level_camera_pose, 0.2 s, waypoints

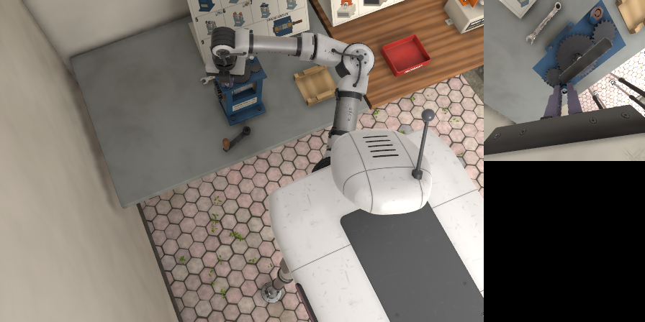R -59 1355 743, 1 100 0, 100 -1 -9, 12. Base. Camera 1587, -1 94 34, 100 1 0
R485839436501600500600499491012 B500500500

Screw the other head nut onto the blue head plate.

R486839436502600499581498441000
